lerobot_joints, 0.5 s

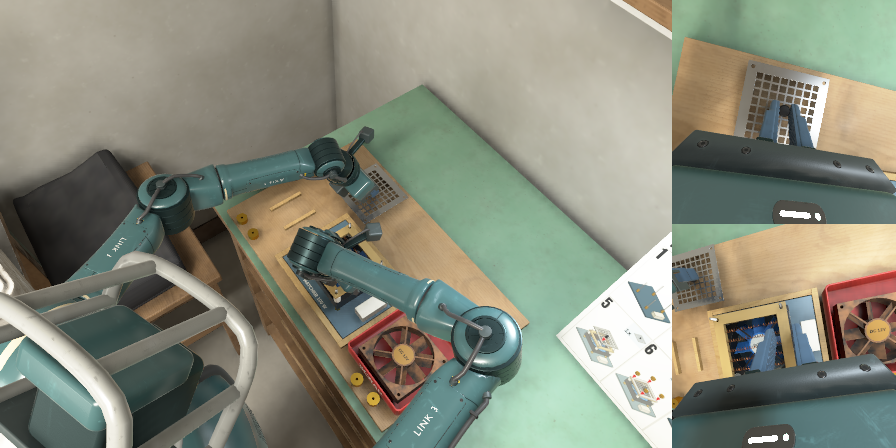R joints 99 15 -102 103 -111 90 113, 481 -36 913, 45 -19 -87, -40 -92 0, 24. L joints 82 13 -90 51 -103 54 17, 696 65 850, 46 -22 -86, -42 -91 0, 15. Torso joints 332. Base. Camera 39 -272 1854, 45 30 -84, 51 -86 -3
{"right_j1.pos": 99.0, "right_j2.pos": 14.7, "right_j3.pos": -101.8, "right_j4.pos": 103.3, "right_j5.pos": -111.1, "right_j6.pos": 89.9, "right_j7.pos": 113.3, "right_grip.pos": 22, "left_j1.pos": 82.1, "left_j2.pos": 13.0, "left_j3.pos": -90.3, "left_j4.pos": 51.1, "left_j5.pos": -103.0, "left_j6.pos": 53.9, "left_j7.pos": 16.8, "left_grip.pos": 13, "t1.pos": 331.7, "forward.pos": 0.0, "left.pos": 0.0, "turn_left.pos": 0.0}

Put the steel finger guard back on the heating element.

{"right_j1.pos": 101.6, "right_j2.pos": 30.4, "right_j3.pos": -98.3, "right_j4.pos": 116.6, "right_j5.pos": -104.1, "right_j6.pos": 75.5, "right_j7.pos": 71.5, "right_grip.pos": 30, "left_j1.pos": 91.6, "left_j2.pos": 21.5, "left_j3.pos": -91.2, "left_j4.pos": 73.1, "left_j5.pos": -103.2, "left_j6.pos": 62.6, "left_j7.pos": 30.5, "left_grip.pos": 0, "t1.pos": 331.7, "forward.pos": -0.2, "left.pos": -0.1, "turn_left.pos": 0.0}
